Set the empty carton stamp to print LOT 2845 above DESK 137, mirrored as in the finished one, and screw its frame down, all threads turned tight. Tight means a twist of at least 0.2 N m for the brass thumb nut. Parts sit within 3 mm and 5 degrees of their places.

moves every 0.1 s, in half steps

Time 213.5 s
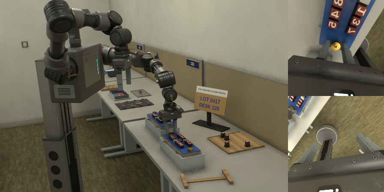C515 R477586606500600500475500403110e421505577 L529667666500600500412500453034e508576719

L500498500500372500500e500496502
L500500500500372500500e500498498
L498500500500370500500e502500496
L500500500500372500500e500500500
L500500500500370500500e500500500
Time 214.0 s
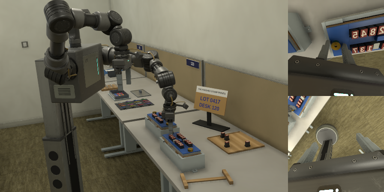C515 R477586606500600500475500403110e421505577 L529667666500600500500500400034e508576719

L500500500500370500500e500500496
L498500500500370500500e500498498
L500498500500372500500e500498500
L500500502500372500500e502498498
L500500502500370502500
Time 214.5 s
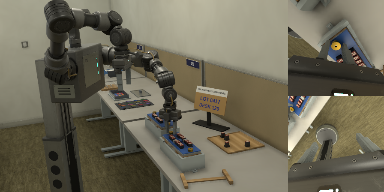C515 R477586606500600500475500403110e421505577 L529667666500600500589500454034e508576719

L500500502500372502500e502502498
L500500502500372500500e500498500
L500500500502370500500e497496494
L498500498500372500500e498500498
L500500500500378500500e500502500
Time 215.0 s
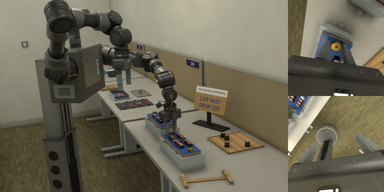C515 R477586606500600500475500403110e421505577 L529667666500600500582500557034e508576718

L500498500500420500500
L500500502500464500500
hold
L500500502500500500500
L500500500
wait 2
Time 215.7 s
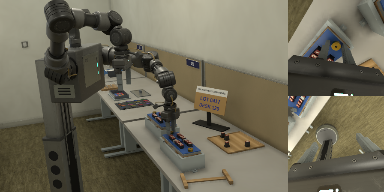C515 R477586606500600500475500403110e421505577 L529667666500600500565500576034e508576719

L500500500500500500482
hold
hold
hold
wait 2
L498500500500526500500
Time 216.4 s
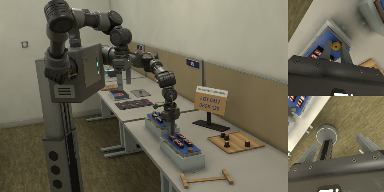C515 R477586606500600500475500403110e421505577 L529667666500600500565500576024e508577719

L498500500500572500500
L498500500500610500500
L500500500500626500500e497470494
L500500500500628500500
L500500500500630500500
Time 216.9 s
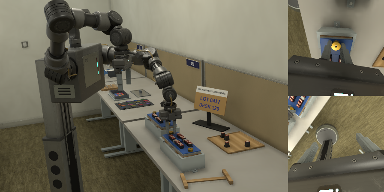C515 R477586606500600500475500403110e421505577 L529667666500600500600500503024e507571717

L500500500500628500500e500490496
L500500500500630500500e502500500
Re500500500 L500500500500628500500e502502502
L500500500500630500500e500500498
L500500500500626500500e500498498
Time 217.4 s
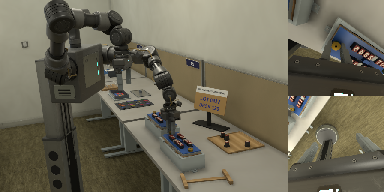C515 R477585606500600500475500403110e421505577 L529667666500600500550500414024e507570717

L500500500500628500500e500498498
L500500500500630500500e500500500
L500500500500630500500e500496498
L500500500500628500500e498498500
L500500500500628500500e500502500
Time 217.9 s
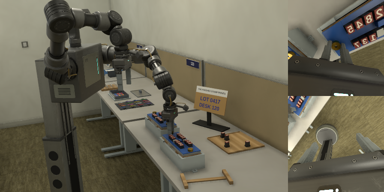C515 R477586606500600500475500403110e421505577 L529667666500600500447500415024e507569717

L500500500500628500500e502502500
L500500500500630500500e502502500
L500500500500630500500e500496498
L500500500500628500500e500502500
L500500500500628500500e500502500
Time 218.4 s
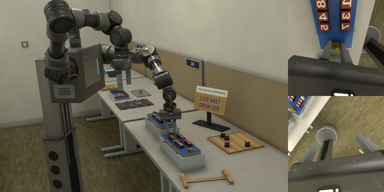C515 R477586606500600500475500403110e421505577 L529667666500600500400500507024e507569717

L500500500500628500500e502502500
L500500500500628500500e500496498
L498500500500628500500
L498500500500604500500
L498500500500556500500
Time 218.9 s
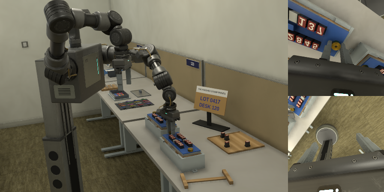C515 R477586606500600500475500403110e421505577 L529667666500600500455500589024e507567716

L498500500500518500500
hold
hold
L498500500500500500510
hold
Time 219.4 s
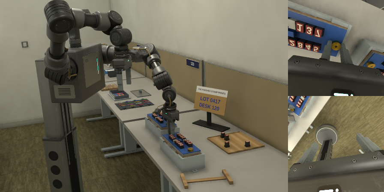C515 R477586606500600500475500403110e421505577 L529667666500600500462500593024e507566716

hold
hold
L502498502500490500500
L502498502500450500500
L502500500500406500500
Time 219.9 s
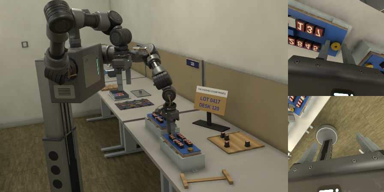C515 R477586606500600500475500403110e421505577 L529667666500600500452500588034e507567716

L500500500500378500500
L500500500500370500500
L500500500500372500500
L500502502500372500500
L500500502500370500500
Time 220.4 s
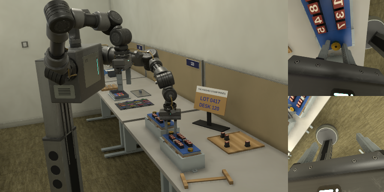C515 R477586606500600500475500403110e421505577 L529667666500600500400500501034e508575718

L500500500500370500500e500512502
L498500500500372500500e500502498
L500500500500372500500e500494500
L500498500500372500500
L500498500500370500500e500500500
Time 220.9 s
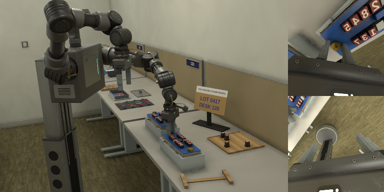C515 R477586606500600500475500403110e421505577 L529667666500600500453500412034e508576719

L500500500500370500500e500498496
L500500500500370500500e500494496
L500500500500370500500e500500498
L500498500500370500500e500500500
L500500502500370500500e502500498
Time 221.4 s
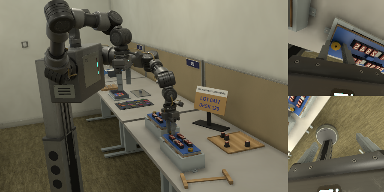C515 R477586606500600500475500403110e421505577 L529667666500600500557500418034e508576719

L500500500500370500500e498500500
L500500500500372500500e498498500
L498500500500370500500e498496500
L498500500500370500500e500502498
L500498500500372502500e500502500
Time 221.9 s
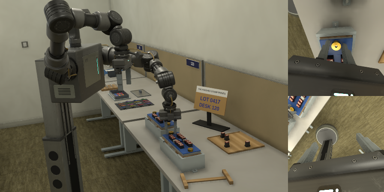C515 R477586606500600500475500403110e421505577 L529667666500600500599500512034e508576719

L500500502500372502500e500500502
L500500502500380500500e500494502
L500500500500418500500
L500500500
hold
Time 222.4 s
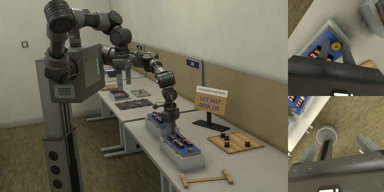C515 R477586606500600500475500403110e421505577 L529667666500600500561500579034e508576719

hold
L500500500500500500482
hold
hold
hold
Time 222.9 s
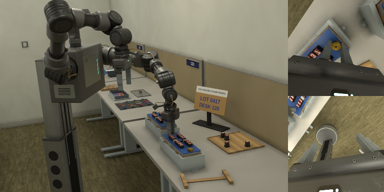C515 R477586606500600500475500403110e421505577 L529667666500600500561500580024e508576719

L498498500500508500500
L498500500500550500500
L498500500500594500500
L500500500500622500500e495468491
L500500500500628500500
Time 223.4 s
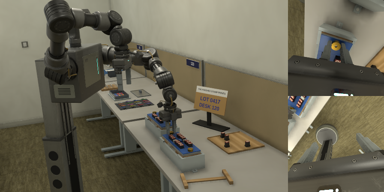C515 R477586606500600500475500403110e421505577 L529667666500600500596500529024e508573718

L500500500500628500490e497476494
Re500500500 L500500500500630500500e500490500
L500500500500628500500e502500500
Re502494498 L500500500500628500500e502500502
L500500500500630500500e502500502
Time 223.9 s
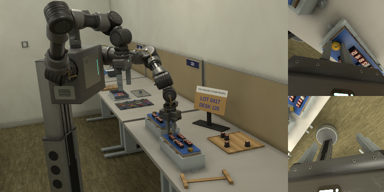C515 R477585606500600500475500403110e421506577 L529667666500600500570500429024e507570717

Re502492496 L500500500500630500500e500496500
L500500500500630500500e502504500
Re502490496 L500500500500628500500e502500502
L500500500500630500500e502502500
Re502494498 L500500500500630500500e500498500
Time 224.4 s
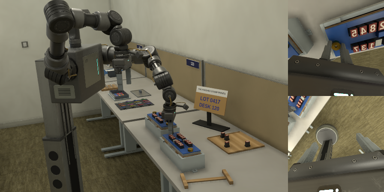C515 R477586606500600500475500403110e421505577 L529667666500600500468500405024e507570717

L500500500500630500500e500502500
L500500500500628500500e502498498
L500500500500630500500e500502502
L500500500500630500500e502500500
L500500500500630500500e502500500
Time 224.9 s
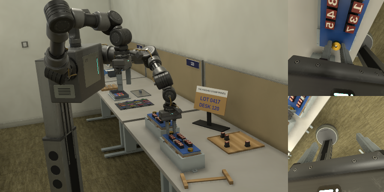C515 R477586606500600500475500403110e421505577 L529667666500600500401500484024e507570717

L500500500500632500500e500502502
L500500500500630500500e502502500
L500500500500630500500
L500500500500630500500e497482494
L498500500500622500500
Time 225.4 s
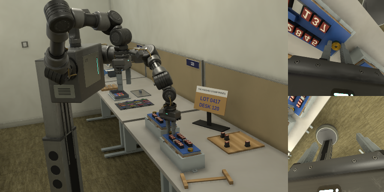C515 R477585606500600500475500403110e421505577 L529667666500600500441500581024e507568717

L498500500500582500500
L498498500500536500500
hold
hold
L498498500500498500510
hold
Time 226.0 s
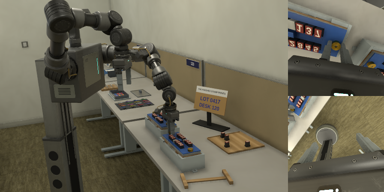C515 R477586606500600500475500403110e421505577 L529667666500600500463500593024e507566716

hold
hold
L500500500500492500500
L502500500500452500500
L502500500500406500500
